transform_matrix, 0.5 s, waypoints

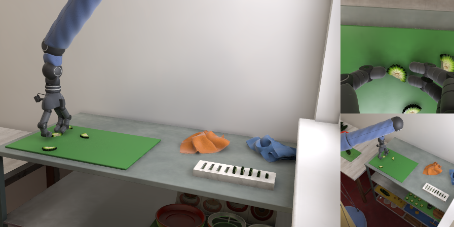R 395 -687 14, 0 0 -100, 63 -78 0, 45, tips 0 -34 159, 15 33 161, -15 33 160. Base. Camera -1106 -301 515, 82 -51 -26, -52 -85 5
matrix: 0.780 0.626 0.001 0.395 0.626 -0.780 0.003 -0.687 0.002 -0.002 -1.000 0.014; gripper: 0.045; thumb: 0.000 -0.034 0.159; index: 0.015 0.033 0.161; middle: -0.015 0.033 0.160
base: 0.000 0.000 0.000

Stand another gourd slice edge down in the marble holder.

matrix: 0.780 0.626 0.002 0.395 0.626 -0.780 0.002 -0.687 0.002 0.000 -1.000 0.010; thumb: 0.000 -0.033 0.158; index: 0.015 0.031 0.159; middle: -0.015 0.032 0.159
